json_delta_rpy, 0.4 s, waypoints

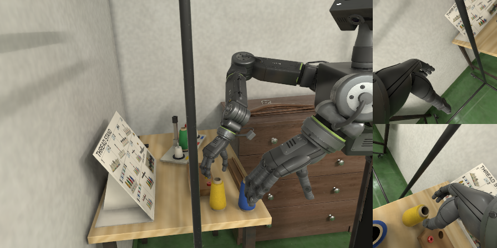R 481 51 140, 0 0 -100, 81 58 0, 52, tips 13 7 104, 20 71 106, 5 71 105, -9 34 56, -18 33 50. L 369 423 317, 0 0 -100, -100 0 0, 81, tips 13 10 103, 18 -89 104, 3 -90 105, -11 -90 102, -24 -88 86. Base. Camera 476 829 605, 11 -93 -35, -99 -10 -6

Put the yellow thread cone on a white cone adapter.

{"right": {"position": {"x": -3.0, "y": 4.5, "z": -53.7}, "rotation": {"roll": 0.0, "pitch": 0.0, "yaw": -0.2}, "thumb": {"thumb_x": -0.1, "thumb_y": -0.6, "thumb_z": 0.0}, "index": {"index_x": 0.0, "index_y": 0.7, "index_z": 0.0}, "middle": {"middle_x": 0.0, "middle_y": -0.2, "middle_z": 0.0}, "ring": {"ring_x": -0.1, "ring_y": 0.4, "ring_z": -0.4}, "little": {"little_x": 0.6, "little_y": 0.3, "little_z": -0.7}}, "left": {"position": {"x": 0.1, "y": -0.3, "z": 0.2}, "rotation": {"roll": 0.0, "pitch": -0.1, "yaw": 0.0}}, "base": {"forward": 0.0, "left": -0.1, "turn_left": 0.0}}
